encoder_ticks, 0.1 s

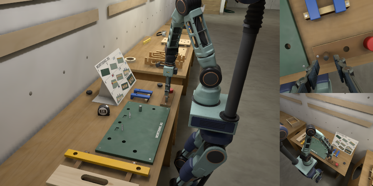R joints -1 21 -47 137 30 32 -70, 268 -213 941, 0 0 -100, 0 -100 0, 40. Torso joints 401. Base. Camera 92 1099 1615, 24 -85 -47, -96 -28 2
2034,2288,1511,3610,2391,2408,1248,40,401,0,0,2048

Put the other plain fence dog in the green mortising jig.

2077,2318,1560,3613,2439,2378,1208,40,401,0,0,2048
